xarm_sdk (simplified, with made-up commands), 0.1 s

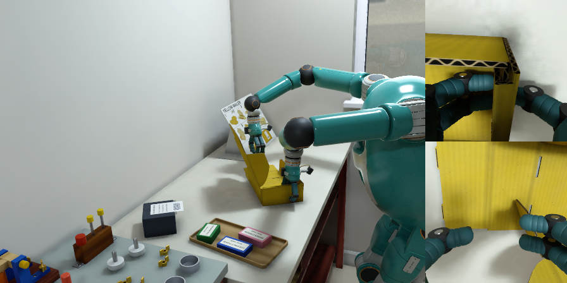R 537 -254 93, -6 15 -99, -42 89 16, 44, tips 0 -31 130, 12 30 131, -12 30 130. L 389 32 13, 7 2 -100, -30 95 -1, 4, tips 0 13 129, 12 -8 130, -12 -8 130. Base. Camera 394 1382 693, 20 -93 -30, -98 -18 -7
right.set_servo_cartesian([536.5, -254.2, 92.8, 170.8, 0.8, -155.1])
right.set_gripper_position(300)
right.move_thumb(0.0, -31.2, 129.9)
right.move_index(11.5, 30.3, 130.6)
right.move_middle(-11.5, 30.4, 130.4)
left.set_servo_cartesian([388.9, 31.9, 12.5, -179.7, 4.2, -162.6])
left.set_gripper_position(26)
left.move_thumb(0.0, 12.9, 129.0)
left.move_index(11.5, -8.2, 130.0)
left.move_middle(-11.5, -8.0, 130.4)
base.move(0.0, 0.0, 0.0)

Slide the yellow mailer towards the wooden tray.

right.set_servo_cartesian([529.3, -257.9, 91.8, 170.6, 0.3, -157.6])
right.set_gripper_position(302)
right.move_thumb(0.0, -31.9, 129.7)
right.move_index(11.5, 30.4, 131.0)
right.move_middle(-11.5, 30.7, 130.5)
left.set_servo_cartesian([396.0, 53.0, 12.7, -179.6, 4.3, -167.1])
left.set_gripper_position(0)
left.move_thumb(0.0, -0.1, 120.6)
left.move_index(11.5, 2.3, 124.4)
left.move_middle(-11.5, 3.4, 123.9)
base.move(0.0, 0.1, 0.0)
